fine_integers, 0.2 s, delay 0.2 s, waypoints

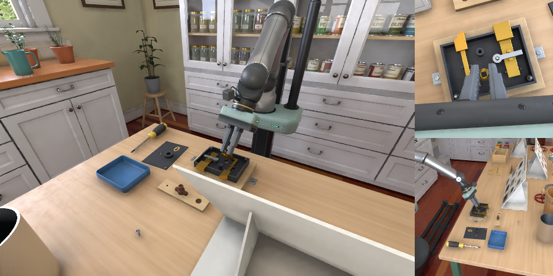R 697 89 69, 53 -9 -85, -17 -99 0, 13. Base. Camera 1128 287 397, -73 -45 -52, -52 85 -1
69742,8945,6911,29642,-2542,8579,1262,0,0,0

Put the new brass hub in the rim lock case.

69778,8966,6177,29629,-2600,8534,0,0,25,0
